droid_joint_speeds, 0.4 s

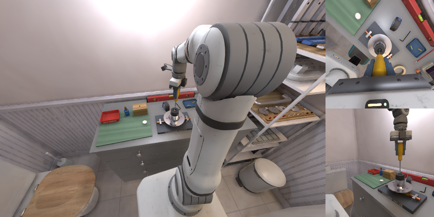R joints 12 4 108 0 68 -57, 474 -92 264, -1 0 -100, 71 -71 0, 27. Torso joints 510. Base. Camera 2 127 664, 68 -20 -70, -28 -96 0

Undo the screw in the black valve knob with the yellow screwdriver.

[0.00, 0.00, 0.01, 0.00, 0.00, 2.17, 1.00, 0.000, 0.000, 0.000, 0.000]
